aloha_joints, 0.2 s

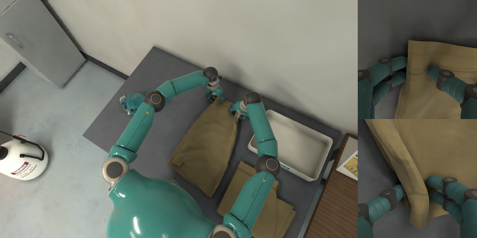R joints 106 31 -68 51 90 -81 -48, 650 -34 20, 2 18 -98, 0 98 18, 28, tips 0 -23 144, 12 21 146, -12 23 146. L joints 114 36 -95 44 -63 72 -62, 675 101 20, 2 -20 -98, 0 -98 20, 27, tips 0 23 145, 12 -21 146, -12 -22 146. Torso joints 393. Base. Camera 127 -134 1170, 28 29 -92, 53 -84 -10
[1.992, 0.634, -1.661, 0.774, -1.101, 1.252, -1.078, 0.22, 0.000, 0.023, 0.145, 0.012, -0.021, 0.146, -0.012, -0.022, 0.146, 1.843, 0.537, -1.190, 0.883, 1.563, -1.418, -0.844, 0.23, 0.000, -0.023, 0.144, 0.012, 0.021, 0.146, -0.012, 0.023, 0.146, 0.393, 0.000, 0.000, 0.000]

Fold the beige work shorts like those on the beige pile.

[1.983, 0.628, -1.655, 0.763, -1.094, 1.247, -1.086, 0.16, 0.000, 0.019, 0.145, 0.012, -0.018, 0.146, -0.012, -0.020, 0.147, 1.832, 0.530, -1.186, 0.878, 1.566, -1.404, -0.851, 0.18, 0.000, -0.020, 0.145, 0.012, 0.017, 0.146, -0.012, 0.019, 0.146, 0.392, 0.000, 0.000, 0.000]
